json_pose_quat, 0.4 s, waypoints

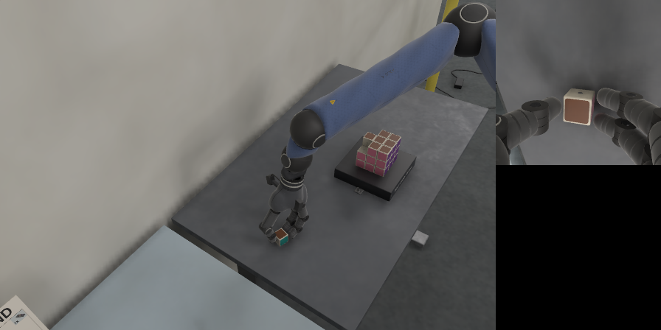R 750 81 35, 2 22 -98, -9 -97 -22, 37, tips 0 -30 176, 15 30 178, -15 29 178. Base. Camera 199 557 1013, 59 -41 -70, -64 -77 -8
{"arm": {"position": [0.750, 0.081, 0.035], "rotation": [0.110, -0.993, 0.043, -0.004], "gripper": 0.037, "thumb": [0.000, -0.030, 0.176], "index": [0.015, 0.030, 0.178], "middle": [-0.015, 0.029, 0.178]}, "base": [0.000, 0.000, 0.000]}

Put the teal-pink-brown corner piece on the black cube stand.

{"arm": {"position": [0.749, 0.081, 0.034], "rotation": [0.110, -0.993, 0.043, -0.003], "gripper": 0.032, "thumb": [0.000, -0.028, 0.176], "index": [0.015, 0.024, 0.178], "middle": [-0.015, 0.028, 0.179]}}
